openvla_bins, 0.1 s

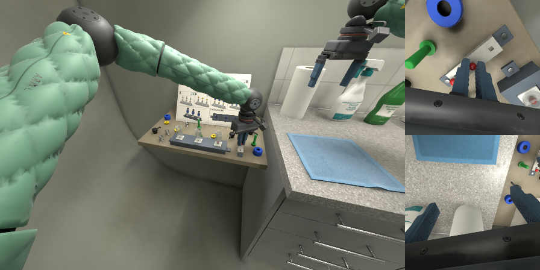R 437 -181 468, 0 81 58, -100 5 -6, 110. L 183 35 636, 0 82 58, -94 20 -28, 11. Camera 428, 0 -81 -58

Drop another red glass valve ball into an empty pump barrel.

128 128 128 128 128 128 255 126 119 121 128 128 128 23
